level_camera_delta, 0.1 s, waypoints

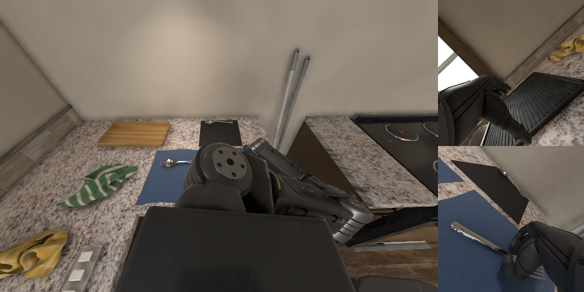R 139 591 483, 0 100 0, -4 0 100, 9, tips 15 24 90, 15 55 92, 6 37 62, -8 34 55, -18 33 50. L -384 490 -283, -52 85 4, 85 53 -6, 81, tips 13 10 103, 18 -89 104, 3 -90 105, -11 -90 102, -24 -88 86. Base. Head -86 46. Camera 1513, 0 72 70, 100 0 0

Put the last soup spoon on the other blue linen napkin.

R499481502501500500501t500499500m500500499l500500500 L500500500500500499500 B500500500 E503500
